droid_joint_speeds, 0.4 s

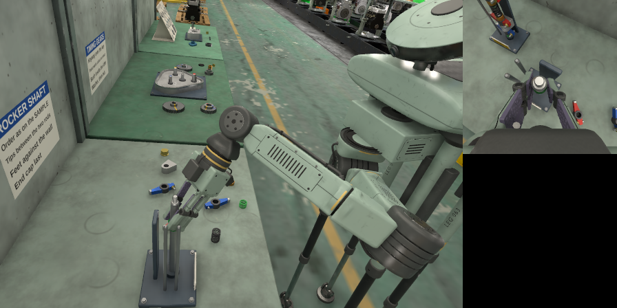R joints -67 103 68 119 -79 -91 -70, 746 71 205, 55 17 -82, 29 -96 0, 24. Torso joints 606. Base. Camera 833 528 689, -33 -77 -55, -94 31 13

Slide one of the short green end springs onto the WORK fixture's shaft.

[-0.03, -0.17, 0.26, 0.17, 0.26, 0.13, -0.12, 1.00, 0.004, 0.000, 0.000, 0.000]
